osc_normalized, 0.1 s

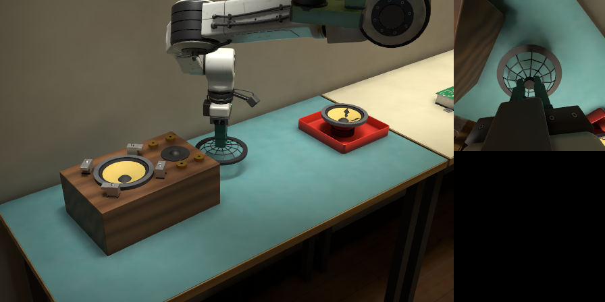R 727 -309 886, 0 0 -100, 19 -98 0, 22. Base. Camera 329 967 1650, 25 -82 -51, -96 -29 0

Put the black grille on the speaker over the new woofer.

[0.000, -0.001, 0.054, 0.000, 0.000, 0.000, 0.78, 0.000, 0.000, 0.000]
